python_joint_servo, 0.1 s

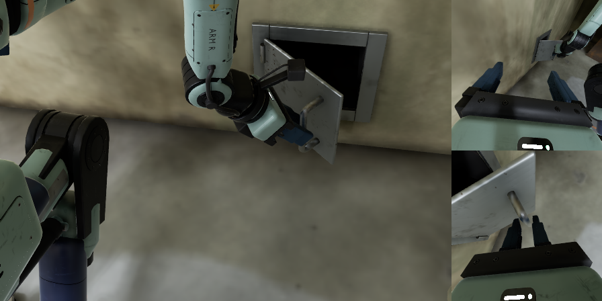R joints 21 77 -3 80 45 -43 165, 362 -385 200, 31 -53 -78, -86 -51 0, 26. L joints 19 59 -1 114 108 61 -21, 339 61 402, 52 -79 -34, -85 -53 -5, 94. Torso joints 29. Camera -224 -434 924, 58 17 -80, 19 -98 -7
right.servo_j([0.359, 1.343, -0.049, 1.402, 0.787, -0.756, 2.888])
right.gripper.move(0.026)
left.servo_j([0.336, 1.028, -0.012, 1.993, 1.881, 1.064, -0.361])
left.gripper.move(0.094)
torso.move(0.029)

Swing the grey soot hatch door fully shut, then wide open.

right.servo_j([0.362, 1.344, -0.045, 1.400, 0.785, -0.758, 2.885])
left.servo_j([0.340, 1.026, -0.014, 1.992, 1.874, 1.068, -0.357])
